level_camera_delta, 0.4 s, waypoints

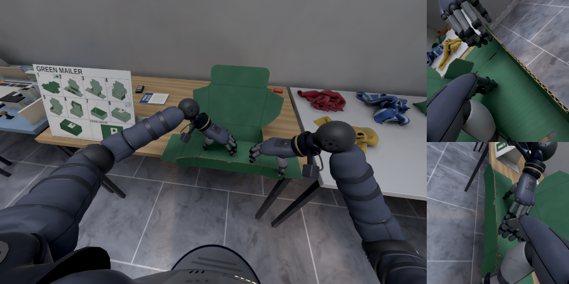R 177 446 282, 0 100 0, -83 0 55, 76, tips 15 1 124, 21 92 125, 5 93 125, -12 93 122, -27 94 107. L 24 506 396, 4 100 6, -97 3 24, 96, tips 15 11 122, 21 -106 124, 4 -107 125, -12 -107 121, -28 -104 102. Base. Head 8 49. Camera 1301, 0 75 66, 100 0 0

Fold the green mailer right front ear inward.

R504521510500478500499t500500500i500500500m500500500r500500500l500500500 L499514500498499501500t504497501i500500500m499499501r500500500 B500500500 E499500
